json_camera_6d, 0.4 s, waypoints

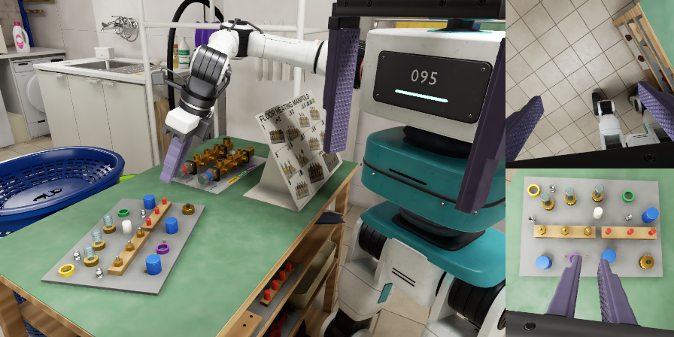R -183 11 780, -39 79 47, 27 -39 88, 22. L 124 -5 313, -1 91 40, -55 -34 76, 128. Base. Camera 1328, 1 -91 -41
{"right": {"position": [-0.183, 0.011, 0.780], "rotation": [-0.877, -0.476, 0.063, 0.274, -0.387, 0.880], "gripper": 0.022}, "left": {"position": [0.124, -0.005, 0.313], "rotation": [-0.834, 0.216, -0.508, -0.552, -0.343, 0.760], "gripper": 0.128}, "base": [0.000, 0.000, 0.000]}

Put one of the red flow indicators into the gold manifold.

{"right": {"position": [-0.231, 0.029, 0.917], "rotation": [-0.971, -0.208, 0.116, 0.193, -0.398, 0.897], "gripper": 0.022}, "left": {"position": [0.124, -0.005, 0.313], "rotation": [-0.834, 0.216, -0.508, -0.552, -0.343, 0.760], "gripper": 0.128}, "base": [0.000, 0.000, 0.000]}
